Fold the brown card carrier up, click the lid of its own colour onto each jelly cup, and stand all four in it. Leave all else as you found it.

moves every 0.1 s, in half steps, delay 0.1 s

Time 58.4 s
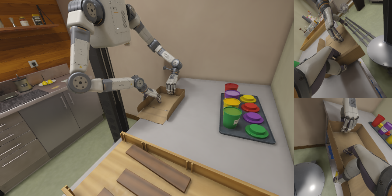C529 R490623459485597521596509527096t516492623i521605624m504606625r488607621l472604602e411551395 L531624488495600492555510583004t518458623i525440627m505438624r487439622l473438609e511544572

L500502497496502505500i496519492l499505499
L500502497499504502500
Rm495492504
L501502496499502502500
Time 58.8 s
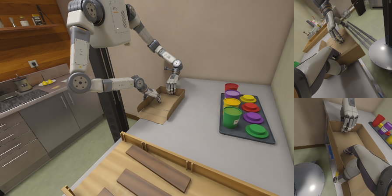C529 R490623459485597521596509527096t516492623i521605624m504606625r488607621l472604602e411551395 L531624489492599489557513581004t517458623i522440627m504438624r487439622l473439609e511544571

hold
Rt499500500
Rm495493503 Lt501471484m500503498r501507497l499505499
hold
Rt499501500
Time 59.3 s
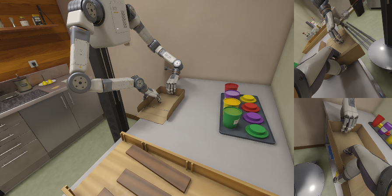C529 R490623459486597521596508527096t516491623i521605624m504606626r488607621l472604602e411551395 L531624489492599489558513580003t517458623i522440627m504438623r488440622l472440610e511544571

R491522492495500515500 Lt500482492i499512496m500502499r500504499l500503499
R494496495498500509500 Lt500497499i500502499m500501500r500501500l500501500
R498466499500500503500m495493502 Lt500502500i500498500m500498500r500498500l500498500
R503432500502500501500t500498501 L500502497t500503500i500496500m500496500r500496500l500497500
R508416494499502502500t500497500m500502498 Lt499510500i500491499m500491500r501495499l499491500
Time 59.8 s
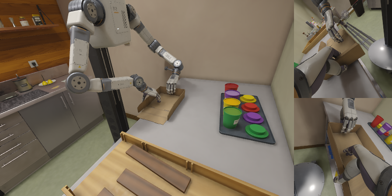C529 R490617459486597521596508527096t515491623i521605624m500600628r487607622l472604602e409550393 L531624488491599489558514580009t517461623i522437627m504436623r487438622l473437610e511545571

R513428469495508509500t500496500m503506498 Lt498526501i500485499m500483502r500484499l500484500
R521448445491516513500m504506498 L498502499t498535501i499473499m500476503r500478500l499476500
R533466422488522516500 Lt499529500i499477499m500475501r500474500l499477498
R536478412487524518500 L500502497t500516500i499486499m500486500r500485500l500486497
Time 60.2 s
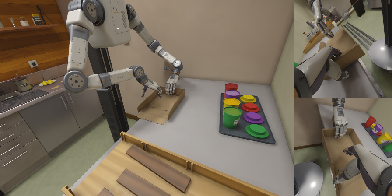C529 R494606450481597518597515518096t515488623i521605624m504606626r487607621l472604602e411547389 L530624488492599489558514581068t515493625i522411626m504411626r487414622l471411609e511545571

R540486405486524519500e539486473 L498502499t500506500m500496500r500492499l501494498
R538488406485524521500e543488474 L497490497501500498500i500499500m500501500
R541488406485526521500 L498462496503498497500
R542490409486526519500 L501436493507496495500
